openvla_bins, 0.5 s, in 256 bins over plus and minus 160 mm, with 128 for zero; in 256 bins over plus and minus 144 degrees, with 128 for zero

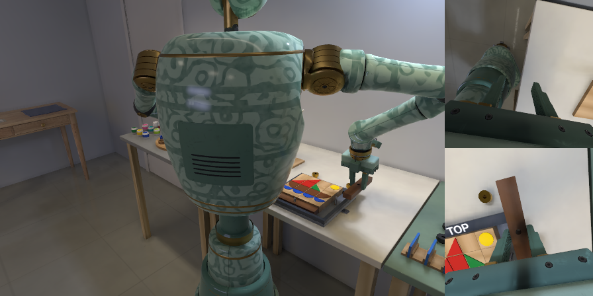R 490 131 1062, 16 87 46, 68 24 -69, 30. L -16 85 1217, 4 92 39, 77 -28 58, 49. Base. Camera 628, -4 -92 -38

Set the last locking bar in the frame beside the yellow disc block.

66 138 113 128 127 127 50 128 128 128 128 128 128 115 128 128 128
